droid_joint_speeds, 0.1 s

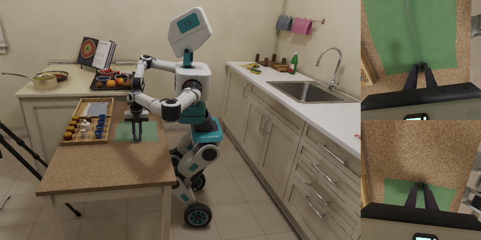R joints 100 3 -102 94 -80 78 -6, 380 55 13, 0 0 -100, -100 -10 0, 21. L joints 99 71 -102 126 -90 86 -29, 357 292 13, 0 0 -100, -99 -10 0, 21. Torso joints 255. Base. Camera 179 1539 744, -5 -90 -44, -100 3 4

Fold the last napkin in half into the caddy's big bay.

[0.00, 0.00, 0.00, 0.00, 0.00, 0.00, 0.00, 0.84, 0.00, 0.00, 0.00, 0.00, 0.00, 0.00, 0.00, 0.84, 0.000, 0.000, 0.000, 0.00]
